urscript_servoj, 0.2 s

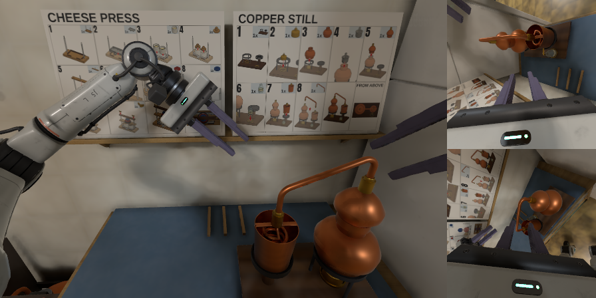R joints 94 22 -49 97 -93 92 104, 487 16 1253, 34 56 -76, -36 -67 -65, 36. L joints 77 74 -45 101 -69 78 -104, 504 291 1191, 46 -57 -68, -52 45 -73, 35. Torso joints 389. Base. Head 37 26. Camera 143 55 1389, 71 54 -44, 60 -80 0
servoj([1.6458, 0.3857, -0.8620, 1.6851, -1.6222, 1.6134, 1.8088]) # right
rq_move(183) # right
servoj([1.3456, 1.2868, -0.7902, 1.7633, -1.2040, 1.3686, -1.8143]) # left
rq_move(185) # left
set_torso([0.389])
set_base([0.000, 0.000, 0.0000])
set_head([0.6486, 0.4604])

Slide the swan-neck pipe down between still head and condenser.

servoj([1.6778, 0.4291, -0.8187, 1.7196, -1.5574, 1.6664, 1.8303]) # right
servoj([1.3460, 1.2860, -0.7905, 1.7626, -1.2052, 1.3692, -1.8140]) # left
set_base([0.000, 0.000, -0.0003])
